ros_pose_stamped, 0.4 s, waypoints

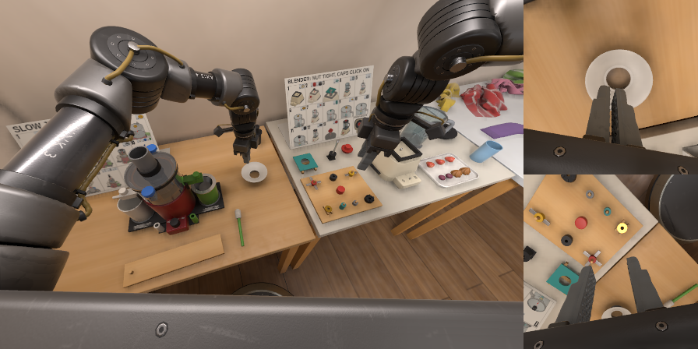R 461 -260 292, 0 0 -100, -96 29 0, 35. L 598 66 131, -1 0 -100, 98 -22 -1, 4. Base. Head 1 53. Camera 125 1 669, 60 1 -80, 2 -100 0
right_pose: {position: {x: 0.4606, y: -0.2599, z: 0.2916}, orientation: {x: 0.594, y: -0.805, z: 0.000, w: 0.000}}
right_gripper: {position: 0.0352}
left_pose: {position: {x: 0.5977, y: 0.0658, z: 0.1309}, orientation: {x: -0.782, y: -0.624, z: 0.004, w: 0.001}}
left_gripper: {position: 0.0045}
base: {forward: 0.0000, left: 0.0000, turn_left: 0.000}
head: {pan: 0.018, tilt: 0.930}

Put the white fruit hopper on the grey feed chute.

right_pose: {position: {x: 0.4603, y: -0.2596, z: 0.2917}, orientation: {x: 0.594, y: -0.805, z: -0.001, w: 0.000}}
left_pose: {position: {x: 0.6103, y: 0.0414, z: 0.0778}, orientation: {x: -0.781, y: -0.624, z: 0.001, w: -0.002}}
left_gripper: {position: 0.0072}
